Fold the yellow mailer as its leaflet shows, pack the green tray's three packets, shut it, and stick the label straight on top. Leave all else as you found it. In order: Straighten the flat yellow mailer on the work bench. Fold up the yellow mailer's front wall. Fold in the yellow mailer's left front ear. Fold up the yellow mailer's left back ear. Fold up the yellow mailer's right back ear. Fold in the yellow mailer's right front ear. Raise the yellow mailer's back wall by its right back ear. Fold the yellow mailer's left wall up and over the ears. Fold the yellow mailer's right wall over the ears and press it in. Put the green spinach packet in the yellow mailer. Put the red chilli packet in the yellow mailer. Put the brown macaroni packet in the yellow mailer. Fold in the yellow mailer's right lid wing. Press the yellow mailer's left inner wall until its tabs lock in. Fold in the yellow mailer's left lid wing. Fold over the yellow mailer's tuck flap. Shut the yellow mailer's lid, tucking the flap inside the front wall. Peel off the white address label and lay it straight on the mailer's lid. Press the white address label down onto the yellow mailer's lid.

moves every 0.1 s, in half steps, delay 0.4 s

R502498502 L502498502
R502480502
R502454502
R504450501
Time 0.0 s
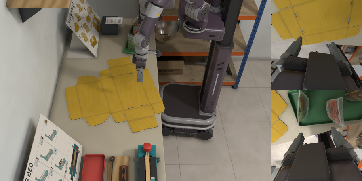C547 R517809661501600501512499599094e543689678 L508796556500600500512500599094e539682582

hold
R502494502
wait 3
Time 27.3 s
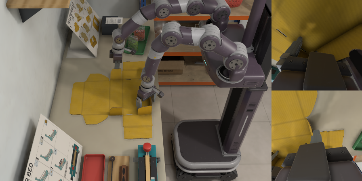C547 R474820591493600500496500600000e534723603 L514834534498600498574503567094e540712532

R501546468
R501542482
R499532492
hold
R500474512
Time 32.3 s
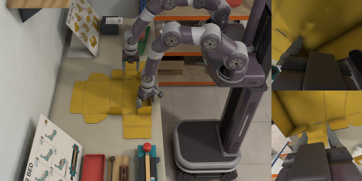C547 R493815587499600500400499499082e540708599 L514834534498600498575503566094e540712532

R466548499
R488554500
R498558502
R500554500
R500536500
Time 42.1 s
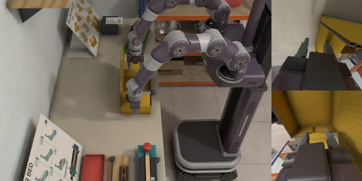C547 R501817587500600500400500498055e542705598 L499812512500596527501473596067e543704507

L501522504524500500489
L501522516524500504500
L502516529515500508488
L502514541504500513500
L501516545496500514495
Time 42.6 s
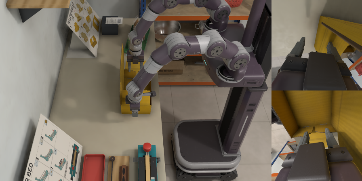C547 R501817587500600500400500498055e542705598 L499814512500594534502466594076e542706505

L502520541486500512500
L503522535476498510493
L503522521470498508500
L501522506469498505490
L501524496471496502500
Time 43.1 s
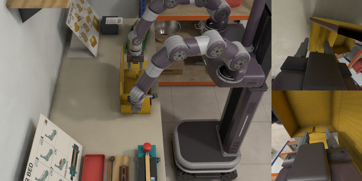C547 R501817587500600500400500499055e542705598 L499818520492591541505459591054e542709505

L501526492474496500490
R506510503 L500522486474496500500
R506508503 L500520488476498500490
L500512486480498501493
R504508501 L501514482485498504493
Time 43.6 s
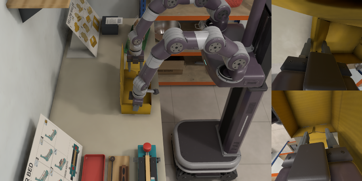C547 R501817587500600500400500498056e542705598 L499823523487598517504483599029e541707516

L499516482489498517500
L500516484493500531500
L502518486494500538500
L505522483496500536500
L506528477487492534500
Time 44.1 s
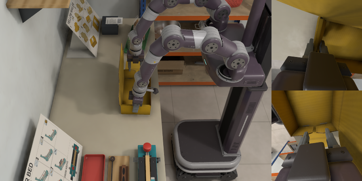C547 R501817588500600500400500498056e542705598 L498825520484599502502499600025e539707520

L505534479477488529500
L505540479479490517495
L502540486
L501526494
L503526494
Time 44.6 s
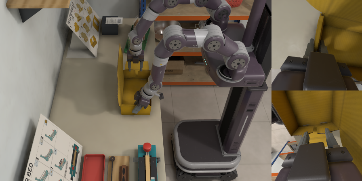C547 R501817588500600500400500498056e542705598 L498826519454589497500503600021e541708521

L503526494
hold
hold
L501518494493496503503
R504510501 L501514492
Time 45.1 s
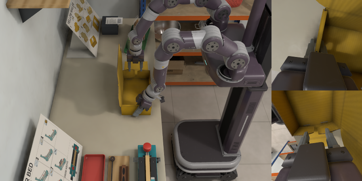C547 R501817587500600500400500498056e542705598 L498831517450586491497508600019e540713523

L501516494495498503500
L499518496
L499522496
L499524496
hold
hold
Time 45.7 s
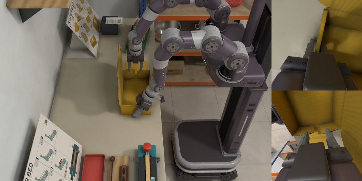C547 R501817587500600500400500498056e542705598 L499831517452587490497510599022e540713523

R504500501 L499518496
R506490503500502498495 L499516496
R510482514500514500500 L499514496
R514478526500528502492
R511486534500536502500
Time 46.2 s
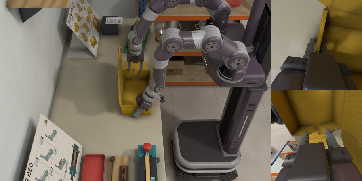C547 R501817587500600500400500498056e542705598 L499831517452587490497510599022e540713523

R507496535500538500493
R505504535500538498500
R504504537500538498493
R502504537500538500500
R503504535500536500494
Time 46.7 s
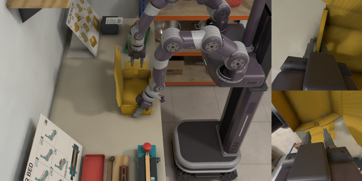C547 R504813593500600500402500519036e544700602 L499831517452587490497510599022e540713523

R503506533502536500500
R503508533502538500495
R501508533500538500500
R499510532500536500496
R497510532500536500500
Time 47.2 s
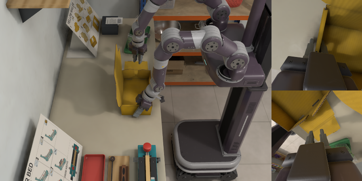C547 R505814603500600499414500551023e543700608 L499831517452587490497510599022e540713523

R497512532500538500497
R497514532500538500500
R497514530500536500500
R497514530500536500500
R498514528502536500496
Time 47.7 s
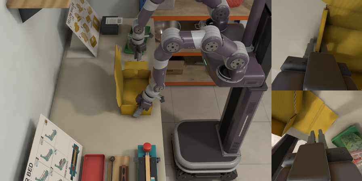C547 R504817612500600500436500577011e542701613 L499831517452587490497510599022e540713523

R495514530502538500500
R495514530500538500500
R495516530500538500500
R497522530500536500495
R498542528500532500500
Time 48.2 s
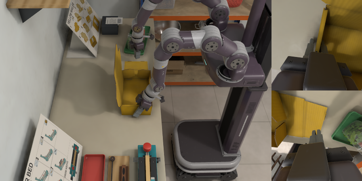C547 R504821620500600500465500594004e541704618 L499831517452587490497510599022e540713523

R499558522500528500500
R498550512502516500500
R500528502
R501516496
R501510496500500502500
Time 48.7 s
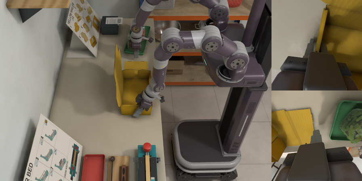C547 R503829628501600499497501600000e539710624 L499831517452587490497510599022e540713523

R500508498
hold
hold
R495506495500498500500
R489502490500496500500
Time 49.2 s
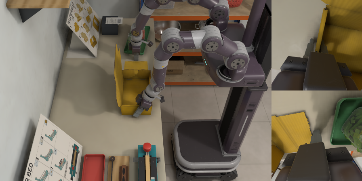C547 R502835629500600500502500600000e537717625 L499831517452587490497510599022e540713523

R489502482
R495502479
R499500484
R502496488
R502490488
R502482488
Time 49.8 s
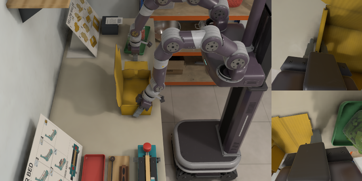C547 R501835627500600500500500600000e537718624 L499831517452587490497510599022e540713523

R502468484
R501456478496500499500
R502448472486500500500
R502448464476500498500
R503462458470500499500
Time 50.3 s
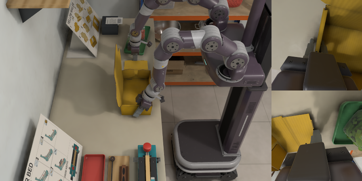C547 R501832626500600501500499600000e537716623 L499831517452587490497510599022e540713523

R503476454466500499500
R503492452464500498500
R501502454466500499500
R498512461474500500500
R498522471484500501500
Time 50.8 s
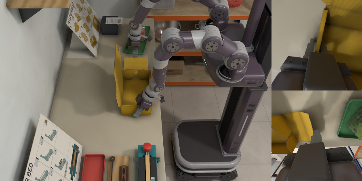C547 R501821619500599484500516599000e540707623 L499831517452587490497510599022e540713523

R500534484492500501500
R502536490
R502502486502500500500
R500462472508500501500
R501442456512500500500
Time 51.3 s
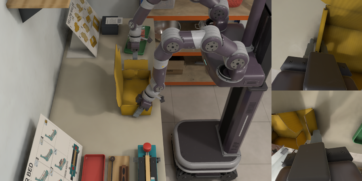C547 R501823610500593463500537593000e539711626 L499831517452587490497510599022e540713523

R501444443512500500500
R501458431510500500500
R502472425506500501540
R500486447502500500540
R501494478500500500540
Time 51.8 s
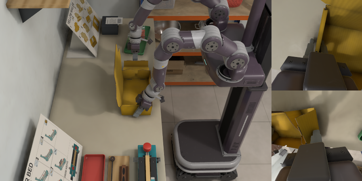C547 R501819604500595468500532595000e540708621 L499831517452587490497510599022e540713523

R501498496500500500540
R500500498500500500536
hold
R500502498498498500497
R500514500488498500500
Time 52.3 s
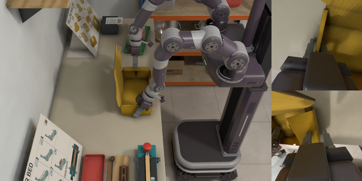C547 R501813592499596472501528596055e542702612 L499831517452587490497510599022e540713523

R500524498478500501492
R500522486477500505500
R500516472484500510493
R500514462494500511500
R501514458504500511496
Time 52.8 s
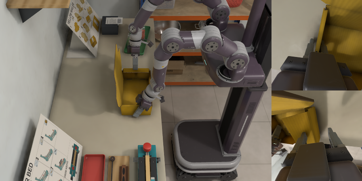C547 R501815592500594466500534594065e541704613 L499831517452587490497510599022e540713523

R500518462514500512500
R501520468522502512493
R501524480529504509500
R501526492532504505489
R500528500528504500500
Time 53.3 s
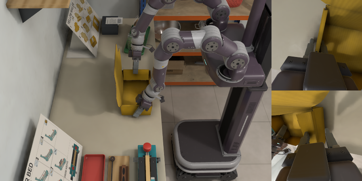C547 R501819584492591459497541591054e541708612 L499831517452587490497510599022e540713523

R500530500524504500490
R499528506522504499489 L500510498
R499526506522504499490 L500504500
R498520510522504499500 L500504498
R498518514522504501493
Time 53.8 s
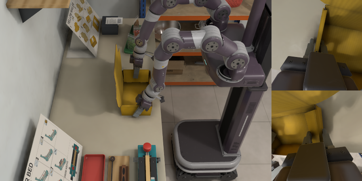C547 R501824582486598484498516599030e541707600 L499831517452587490497510599022e540713523

R499514520523504510500
R499512520519504519491 L500506500
R500508514512504524500
R500508510507504521500
hold
